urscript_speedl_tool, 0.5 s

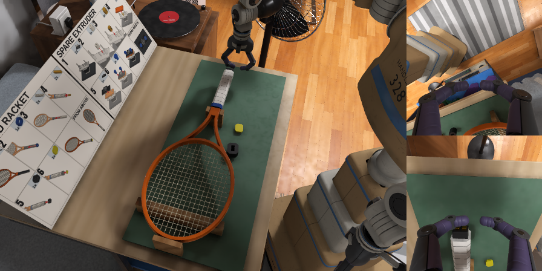R 134 911 955, -2 100 -6, 96 0 -29, 17, tips 0 -17 130, 0 17 131. L 325 795 219, 0 100 0, -67 0 -74, 18, tips 0 18 130, 0 -17 130. Base. Camera 975, 0 82 58, 100 0 0

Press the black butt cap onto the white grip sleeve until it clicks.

speedl(in_tool([0.003, -0.001, 0.000, 0.00, 0.00, 0.00]), a=5) # right
rq_move(118) # right
set_thumb([0.000, -0.064, 0.033]) # right
set_index([0.000, 0.069, 0.033]) # right
speedl(in_tool([0.000, 0.000, 0.000, 0.00, 0.00, 0.00]), a=5) # left
rq_move(219) # left
set_thumb([0.000, 0.000, 0.000]) # left
set_index([0.000, 0.000, 0.000]) # left
set_base([0.000, 0.000, 0.000])
